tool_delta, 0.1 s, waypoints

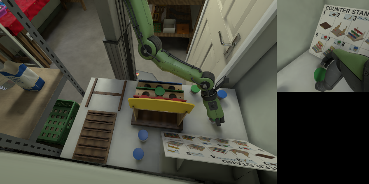R 360 666 257, 39 92 10, 7 8 -99, 56, tips 15 11 124, 24 81 125, 6 82 125, -10 40 66. Base. Camera 741, -5 85 52, 100 6 0

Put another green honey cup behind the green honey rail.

R498500504500501503501t500500500i500499500m500500500r500500500 B500500500
